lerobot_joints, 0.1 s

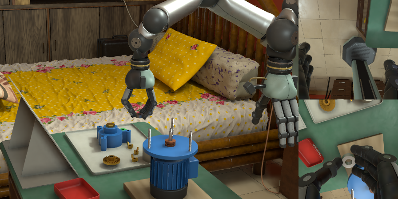R joints 124 23 -134 77 -69 36 -32, 629 -244 246, 0 -1 -100, -99 16 0, 20, tips 0 -19 145, 23 13 146, 0 19 147, -23 12 145. L joints 147 38 -125 118 -74 39 -108, 448 213 338, 0 0 -100, 0 -100 0, 126, tips 0 76 145, 23 -74 147, 0 -74 147, -23 -74 147. Torso joints 688. Base. Camera 1162 1165 781, -36 -88 -31, -93 37 2
{"right_j1.pos": 124.0, "right_j2.pos": 23.2, "right_j3.pos": -134.0, "right_j4.pos": 77.2, "right_j5.pos": -69.0, "right_j6.pos": 36.2, "right_j7.pos": -32.1, "right_grip.pos": 16, "right_thumb_x.pos": 0.0, "right_thumb_y.pos": -19.0, "right_thumb_z.pos": 144.7, "right_index_x.pos": 23.0, "right_index_y.pos": 13.1, "right_index_z.pos": 145.8, "right_middle_x.pos": 0.0, "right_middle_y.pos": 18.7, "right_middle_z.pos": 147.4, "right_ring_x.pos": -23.0, "right_ring_y.pos": 12.5, "right_ring_z.pos": 145.5, "left_j1.pos": 146.6, "left_j2.pos": 38.3, "left_j3.pos": -125.0, "left_j4.pos": 118.1, "left_j5.pos": -74.0, "left_j6.pos": 38.9, "left_j7.pos": -108.2, "left_grip.pos": 100, "left_thumb_x.pos": 0.0, "left_thumb_y.pos": 75.7, "left_thumb_z.pos": 144.9, "left_index_x.pos": 23.0, "left_index_y.pos": -74.0, "left_index_z.pos": 146.6, "left_middle_x.pos": 0.0, "left_middle_y.pos": -74.0, "left_middle_z.pos": 146.6, "left_ring_x.pos": -23.0, "left_ring_y.pos": -74.0, "left_ring_z.pos": 146.6, "t1.pos": 687.8, "forward.pos": 0.0, "left.pos": 0.0, "turn_left.pos": 0.0}

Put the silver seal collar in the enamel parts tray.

{"right_j1.pos": 118.5, "right_j2.pos": 25.9, "right_j3.pos": -134.2, "right_j4.pos": 72.8, "right_j5.pos": -68.4, "right_j6.pos": 32.7, "right_j7.pos": -40.6, "right_grip.pos": 4, "right_thumb_x.pos": 0.0, "right_thumb_y.pos": -16.6, "right_thumb_z.pos": 143.7, "right_index_x.pos": 23.0, "right_index_y.pos": 12.9, "right_index_z.pos": 145.7, "right_middle_x.pos": 0.0, "right_middle_y.pos": 12.7, "right_middle_z.pos": 145.4, "right_ring_x.pos": -23.0, "right_ring_y.pos": 13.5, "right_ring_z.pos": 145.5, "left_j1.pos": 146.6, "left_j2.pos": 38.3, "left_j3.pos": -125.0, "left_j4.pos": 118.1, "left_j5.pos": -74.1, "left_j6.pos": 38.9, "left_j7.pos": -108.2, "left_grip.pos": 100, "left_thumb_x.pos": 0.0, "left_thumb_y.pos": 75.7, "left_thumb_z.pos": 144.9, "left_index_x.pos": 23.0, "left_index_y.pos": -74.0, "left_index_z.pos": 146.6, "left_middle_x.pos": 0.0, "left_middle_y.pos": -74.0, "left_middle_z.pos": 146.6, "left_ring_x.pos": -23.0, "left_ring_y.pos": -74.0, "left_ring_z.pos": 146.6, "t1.pos": 687.7, "forward.pos": 0.1, "left.pos": 0.1, "turn_left.pos": 0.0}
